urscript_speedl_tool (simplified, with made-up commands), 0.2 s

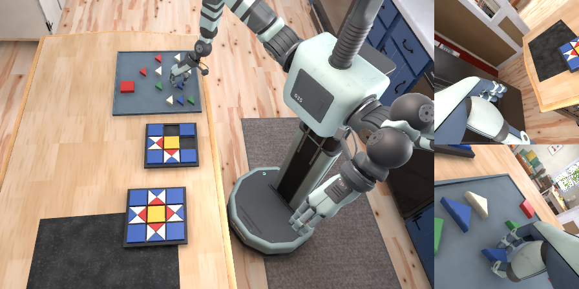R -84 995 989, -1 100 -1, -98 -1 -18, 18, tips 13 24 104, 20 53 105, 5 55 105, -8 34 53. L 245 606 257, 0 100 -1, 82 0 57, 81, tips 13 10 103, 18 -89 104, 3 -89 105, -11 -90 102. Base. Camera 1021, 7 82 56, 100 -8 0

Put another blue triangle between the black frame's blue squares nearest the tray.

right: speedl(in_tool([0.000, 0.000, -0.032, 0.00, 0.00, 0.00]), a=5)
right: rq_move(245)
right: set_thumb([0.000, 0.000, 0.000])
right: set_index([-0.002, -0.010, 0.000])
right: set_middle([0.000, 0.000, 0.000])
right: set_ring([0.000, 0.000, -0.007])
left: speedl(in_tool([0.000, 0.000, 0.000, 0.00, 0.00, 0.00]), a=5)
left: rq_move(0)
left: set_thumb([0.000, 0.000, 0.000])
left: set_index([0.000, 0.000, 0.000])
left: set_middle([0.000, 0.000, 0.000])
left: set_ring([0.000, 0.000, 0.000])
set_base([0.000, 0.000, 0.00])
